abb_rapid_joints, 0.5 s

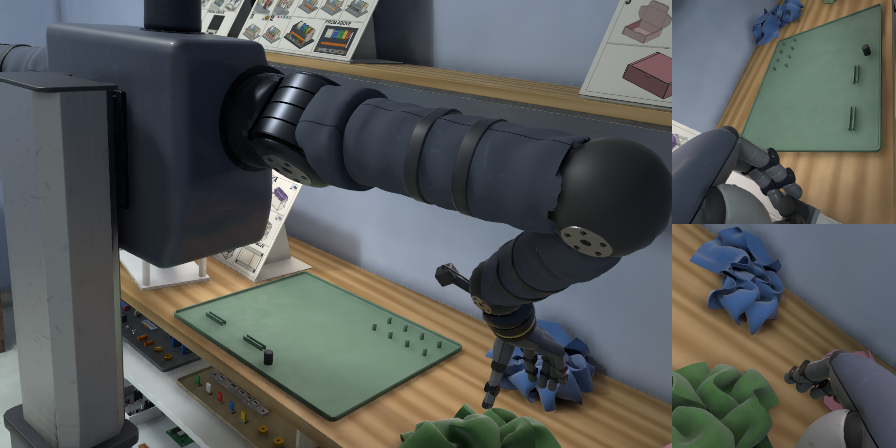R joints 51 95 -96 129 13 -42 88, 359 -403 152, 0 0 -100, 98 -19 0, 96, tips 15 -12 123, 21 106 124, 4 106 125, -13 107 122, -28 104 102. L joints 95 103 -111 94 128 -66 -80, 338 510 238, -4 -5 -100, -53 85 -2, 10, tips 14 -34 124, 24 -58 125, 7 -58 125, -10 -43 56, -22 -41 51. Torso joints 830. Base. Camera -450 -694 653, 74 60 -31, 65 -76 8
T_ROB_R: MoveAbsJ [51.4,94.9,-96.1,129.1,13.0,-41.9,87.7], vmax, fine, tool0;
T_ROB_R: g_MoveTo 96.0;
T_ROB_R: Set_thumb [15.0,-12.0,123.1];
T_ROB_R: Set_index [21.1,105.6,124.2];
T_ROB_R: Set_middle [4.0,106.2,125.3];
T_ROB_R: Set_ring [-12.5,106.7,121.6];
T_ROB_R: Set_little [-28.1,104.4,102.2];
T_ROB_L: MoveAbsJ [94.9,103.5,-111.3,94.1,127.5,-65.5,-80.2], vmax, fine, tool0;
T_ROB_L: g_MoveTo 9.5;
T_ROB_L: Set_thumb [14.4,-33.9,124.0];
T_ROB_L: Set_index [23.9,-58.5,125.1];
T_ROB_L: Set_middle [6.5,-58.4,125.0];
T_ROB_L: Set_ring [-9.8,-43.3,55.7];
T_ROB_L: Set_little [-21.9,-41.4,50.7];
Set_torso [829.9];
Set_base [0.0,0.0,0.0];

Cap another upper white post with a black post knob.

T_ROB_R: MoveAbsJ [51.4,94.8,-96.1,129.1,13.1,-42.0,87.6], vmax, fine, tool0;
T_ROB_L: MoveAbsJ [94.6,103.0,-112.0,93.5,128.1,-64.7,-81.0], vmax, fine, tool0;
T_ROB_L: g_MoveTo 0.0;
T_ROB_L: Set_thumb [16.5,-46.9,120.0];
T_ROB_L: Set_index [21.9,-50.5,122.1];
T_ROB_L: Set_middle [6.4,-53.7,123.0];
T_ROB_L: Set_ring [-9.9,-43.6,55.5];
T_ROB_L: Set_little [-21.4,-41.0,51.5];
Set_base [0.0,0.1,0.0];
